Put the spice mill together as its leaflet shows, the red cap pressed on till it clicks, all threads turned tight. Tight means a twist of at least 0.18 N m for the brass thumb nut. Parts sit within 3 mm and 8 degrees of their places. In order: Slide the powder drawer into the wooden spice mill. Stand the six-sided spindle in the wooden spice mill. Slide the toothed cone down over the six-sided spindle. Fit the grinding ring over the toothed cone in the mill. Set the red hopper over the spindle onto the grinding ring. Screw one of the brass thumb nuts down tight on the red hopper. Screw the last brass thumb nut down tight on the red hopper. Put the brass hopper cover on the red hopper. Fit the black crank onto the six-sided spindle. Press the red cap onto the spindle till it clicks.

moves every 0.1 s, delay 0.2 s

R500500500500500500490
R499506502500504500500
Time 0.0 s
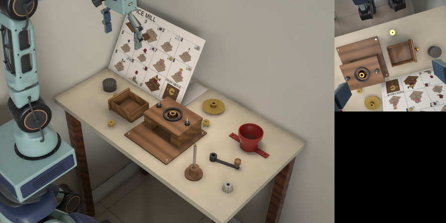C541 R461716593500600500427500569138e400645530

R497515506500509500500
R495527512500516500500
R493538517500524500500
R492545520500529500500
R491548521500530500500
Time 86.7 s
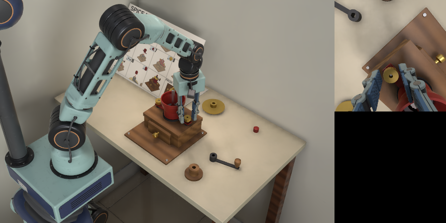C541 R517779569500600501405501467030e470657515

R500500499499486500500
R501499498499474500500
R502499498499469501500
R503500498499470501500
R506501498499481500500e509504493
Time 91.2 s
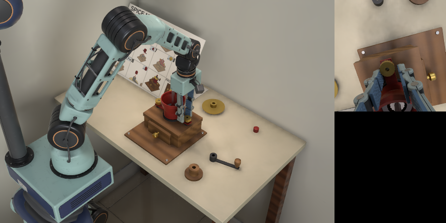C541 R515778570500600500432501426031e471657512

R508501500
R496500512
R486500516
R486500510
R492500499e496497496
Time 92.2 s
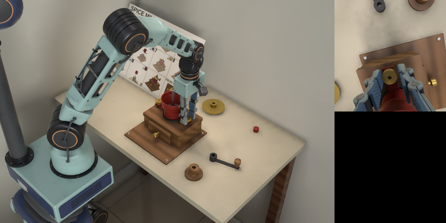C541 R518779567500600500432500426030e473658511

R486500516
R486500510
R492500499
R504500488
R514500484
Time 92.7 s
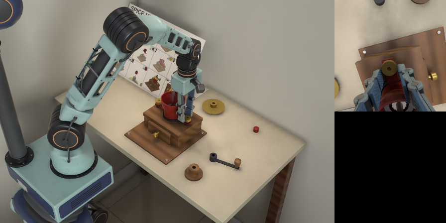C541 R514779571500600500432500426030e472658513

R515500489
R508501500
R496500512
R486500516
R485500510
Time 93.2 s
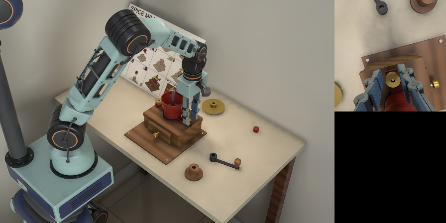C541 R518779569499600500432499427030e474659512

R491500500
R504499488
R514499484
R512500488
R505500497
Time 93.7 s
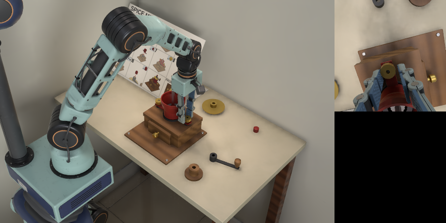C541 R517779568500600500432500426030e472658511

R501500502
hold
hold
hold
R503500501
R504500502
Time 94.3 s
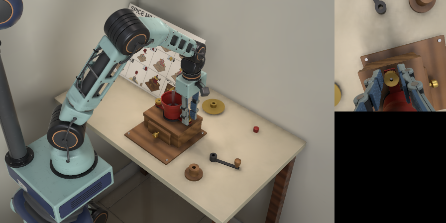C541 R518779568500600500432500427030e473658511

R495500509
R486500515
R485500511
R492500500
R504500488
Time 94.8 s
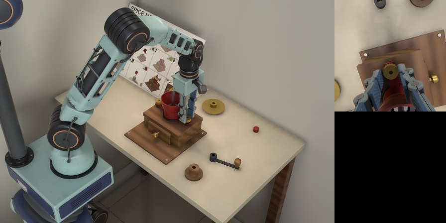C541 R515779571500600500432500426030e472658513

R514500484
R514500490
R508500500
R496500512
R486500516
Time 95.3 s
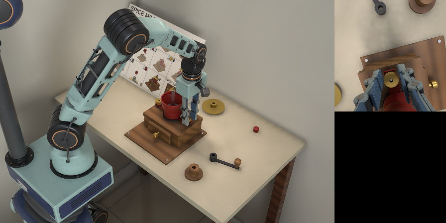C541 R519778568500600500432500427030e473658511

R486500510
R492500499
R504500488
R514500484
R515500489e508505493
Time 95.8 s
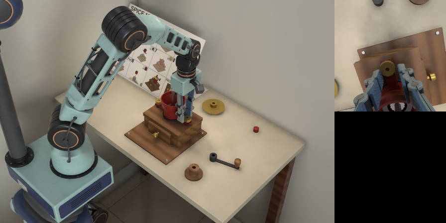C541 R515778570500600500432500426030e471657512

R508501501
R496500512
R486500516
R485500510
R492500500
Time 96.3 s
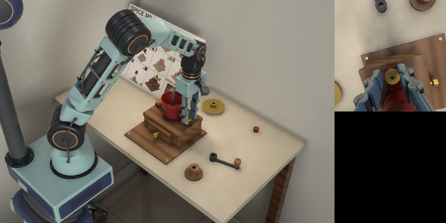C541 R516779570500600500432499426030e473659513

R504500488
R514500484
R515500489
R508500500
R496500512
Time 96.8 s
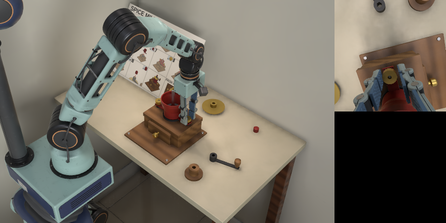C541 R518779567500600500432500426030e473658511

R486500516
R485500511
R491500500
R504500488
R514500483
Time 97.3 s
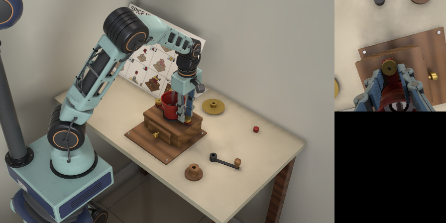C541 R514779571500600500432500426030e472658513

R512500488
R505500498
hold
hold
hold
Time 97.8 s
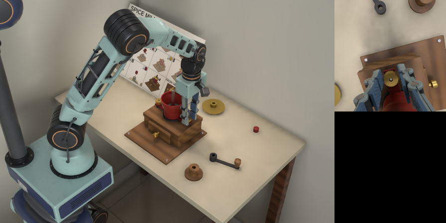C541 R518779568500600500432500426030e473658511

R498500503500483500500
R497500505500466500500
R498501504500460500500
R499501502500463500488e511506490
R500500501500476500500
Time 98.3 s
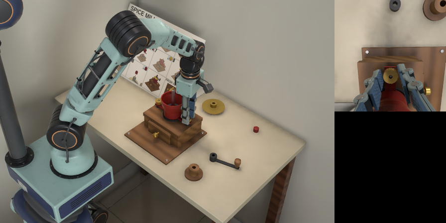C541 R517779569500600500466500406030e475659509

hold
hold
hold
hold
R500500500500503500490
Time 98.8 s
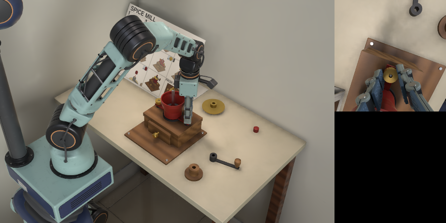C541 R517779569500600500487500401025e477660507

R500500499500520500500
R500500499500537500500
R500500499500545500500
R500500499500546499500
R500499499500546499500
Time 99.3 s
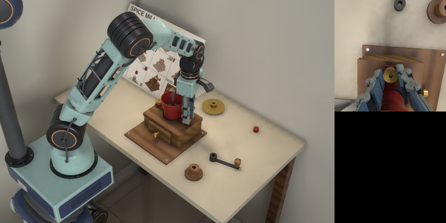C541 R517779569500600500444500417025e474659511

R499499499500543499500
R500499499500528499500
R500499500500511500500
hold
hold
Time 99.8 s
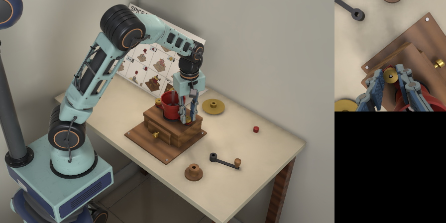C541 R517779568500600500407500462024e470657514

R500499500500510500500
R500499500500518500500
R500499501500514500500
hold
hold
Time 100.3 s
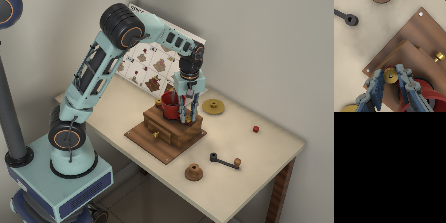C541 R517779568500600500403500477024e470657515

R500499500500501500510
R500499500500501500508
hold
hold
hold
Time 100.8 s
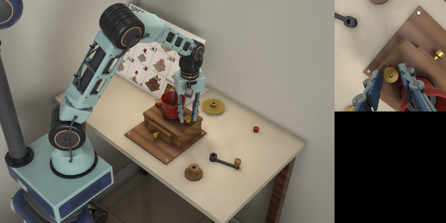C541 R517778569500600500402500478032e470657516

hold
R500492497
R501481494
R501466495
R502457500500501500500
R511464507500504500500
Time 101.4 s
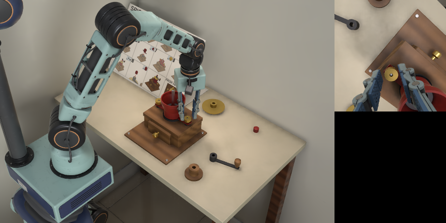C541 R517770567500600500402500479032e465654514

R523478514500507500510
R533500523500509501500
R536517529500509500500
R534525534500509500500
R531526538500509499500
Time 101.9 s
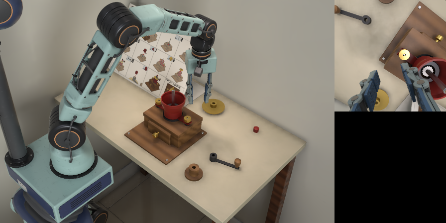C541 R530763576499600500400499491042e473659518

R527527541500509499500
R521526544500509499500e526535531
R516525546500510499500
R511525548501510498500
R506527545501509498500
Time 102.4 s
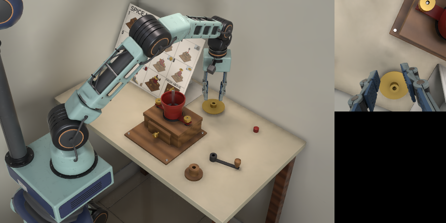C541 R542776598499600499400499509042e489678535

R502527538500508499500
R501525523500506499500
R501521510501504499500
R501511502
hold
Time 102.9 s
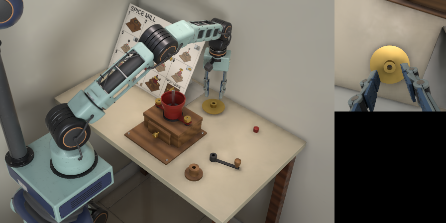C541 R544790614500600499402500522042e492692549

hold
hold
R500506499
R500513499
R500517499
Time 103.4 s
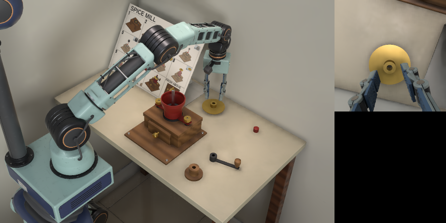C541 R544791614500600500402500522042e493693549

R501517500
R500514500
R500510500
R500504500
R500501500
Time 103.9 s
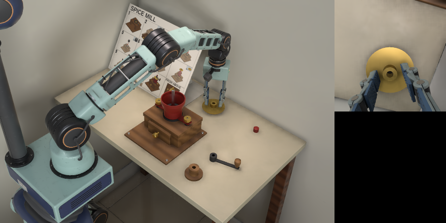C541 R544799614500600500402500522042e494696550

R500500500500500500460
R500500500500500500460
R500500500500500500460
R500500500500500500465
hold
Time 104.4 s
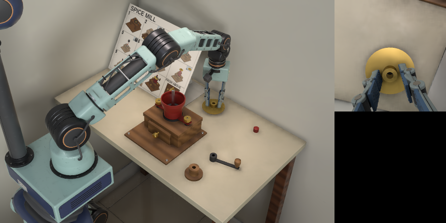C541 R544800614500600500402500522025e494696550

hold
hold
hold
R500489500500501500500
R499477499500502500500
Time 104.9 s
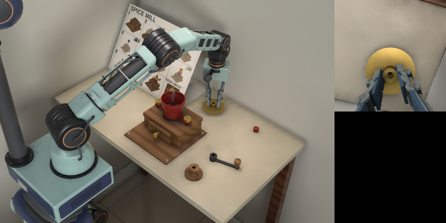C541 R544800614500600500403500522025e494696550

R497463498500505500500
R495454496500508500500
R491448493500509500500
R486448488500510500500
R480452484500510500500
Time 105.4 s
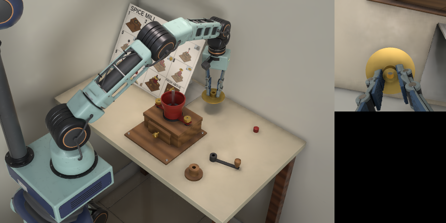C541 R542779612500600500405500532025e489685546

R476455481500509501500
R471459477499509501500e476466476
R467463475499510501500
R465468472500510501500
R464471471500509501500
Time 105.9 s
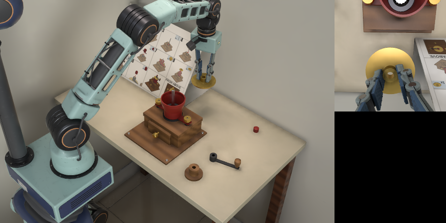C541 R528756601501600500413501549025e475665534

R463472470499509501500
R463474471499509501500
R464482472500509501500
R468491475500509501500
R481504485499506501500
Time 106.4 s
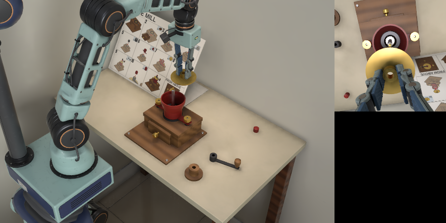C541 R508742585501600501423500563025e452650520

R493514495499503501500
R500512500
R500504500
hold
R500500500
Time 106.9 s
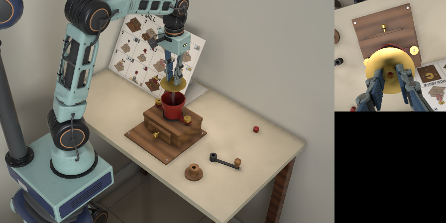C541 R503746581500600500427500568025e448648518

hold
R500503500
R500506500
R500509500
R500509500
R500509500
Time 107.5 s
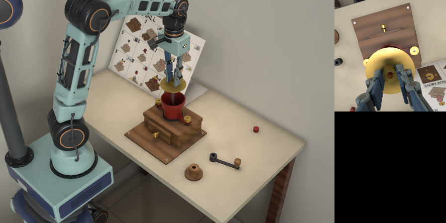C541 R503748581500600500427500568025e449649519

R500508500
R500508500
R500508500
hold
hold
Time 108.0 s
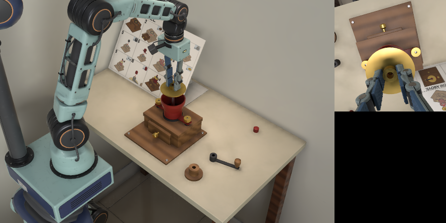C541 R503752581500600500426500568025e451649519

hold
R500506500
R500512500
R500514500
R500513500
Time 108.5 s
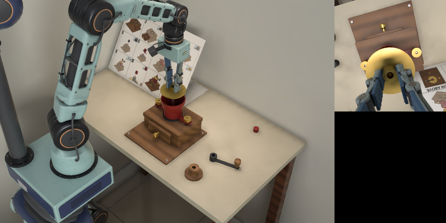C541 R503755581500600500427500568025e452650520

R500511500
R500509500
R500508500
R500507500
R500504500
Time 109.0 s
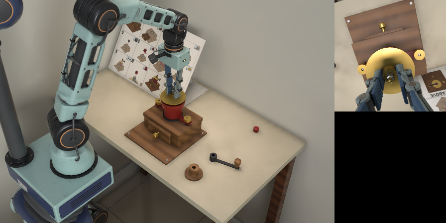C541 R503761581500600500427500568025e454651521

hold
hold
R500501500500500500517
hold
hold
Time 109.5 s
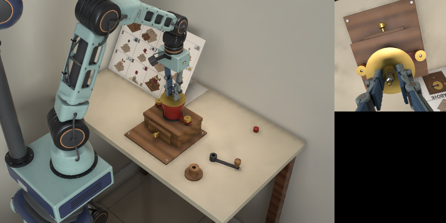C541 R503763581500600500427500568026e454651522

hold
hold
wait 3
R500491500
R500481500
R500468500
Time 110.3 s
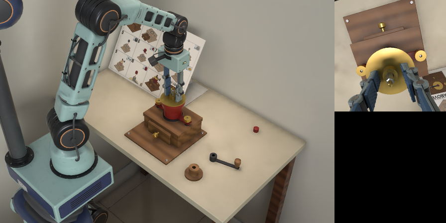C541 R503763581500600500427500568042e454651521

R502462498
R512472487
R524489474
R531504467
R533512466500499500500
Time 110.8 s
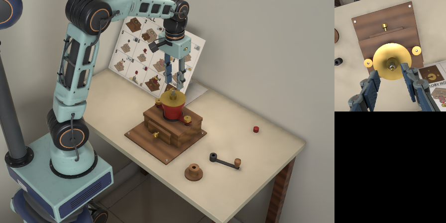C541 R507748578500600500426500568042e449649517

R532516465
R532518465
R531522466e521507493
R530525469
R527530472
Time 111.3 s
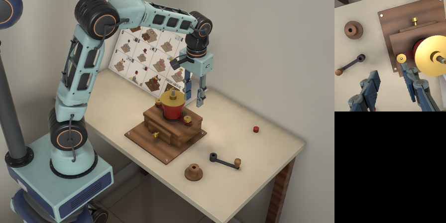C541 R525755559500600500426500567042e458651514

R523535476499499500500
R518541479
R515544484500499499500
R510544489
R506542493
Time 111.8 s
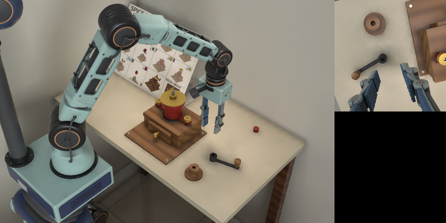C541 R538774546499600500425499566042e473658513

R502532497
R500520499
R500509500
hold
hold
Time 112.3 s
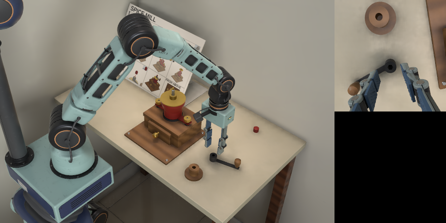C541 R540791543500600500425500566042e480663514

hold
hold
R500506500500499500500
R500513500
R500518500
R500518500
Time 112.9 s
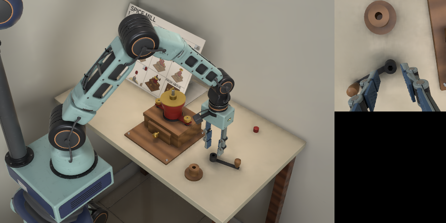C541 R540793543500600500425500566042e482664515

R500514500
R500510500
R500505500
hold
hold
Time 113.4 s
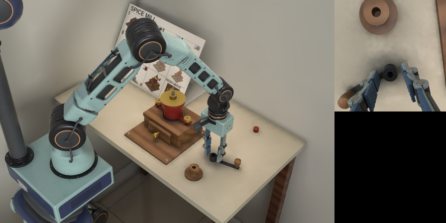C541 R540801543500600500424500566042e485667516

R500500500500500500460
R500500500500500500460
R500500500500500500461
hold
hold
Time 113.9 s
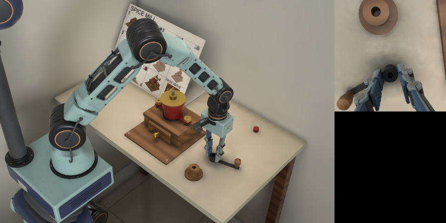C541 R540801543500600500424500566025e485667516

hold
hold
hold
R500490500
R499479501500501500500
R496466504500503500500
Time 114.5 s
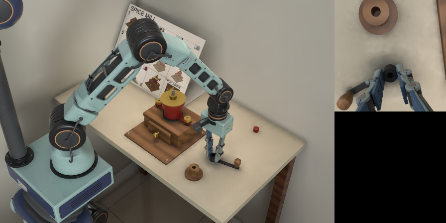C541 R540800543500600500424500566024e484667516

R492458509500505500500
R485456516500505500500
R479458522500505500500
R475461527500505501500
R474463528500505501500
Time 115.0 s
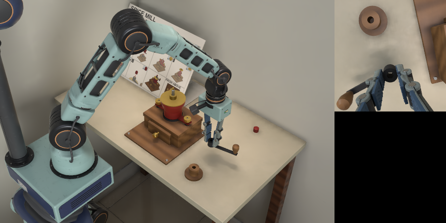C541 R535780548500600500429500571024e470657516

R474465529500505500500
R473465529500505500500
R473465529500505501500
R474465529500505501500
R473465530500506500500
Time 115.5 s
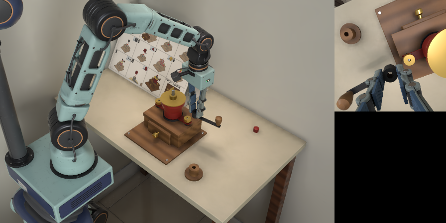C541 R520760563501600500436500577024e455650517

R473466529500505500500
R474473527500505500500
R478485524500504501500
R486501515500503501500
R495512506
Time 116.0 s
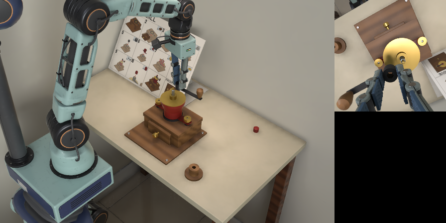C541 R506744578501600500444501583024e447648519

R500511501501501500500
hold
hold
hold
R500503500
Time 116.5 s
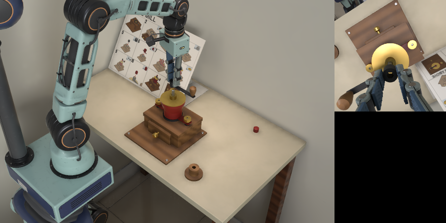C541 R504747581500600500446500584024e448648519

R500507500499499499500
R500510500
R500510500
R500509499
R500509500
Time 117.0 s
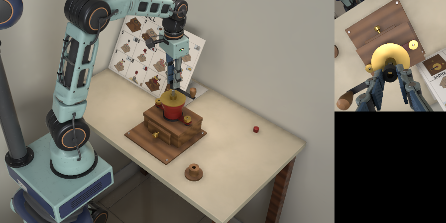C541 R504750581501600499446501584024e449649520

R500510500
R500510500
R500510500500501500500
R500509500
R500506500
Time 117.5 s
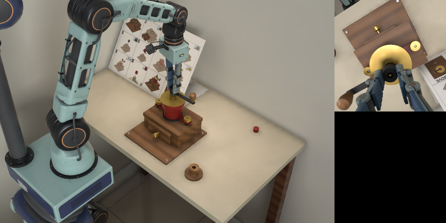C541 R504755581501600499446501584024e450650521

hold
hold
R500500500500500500517
hold
hold
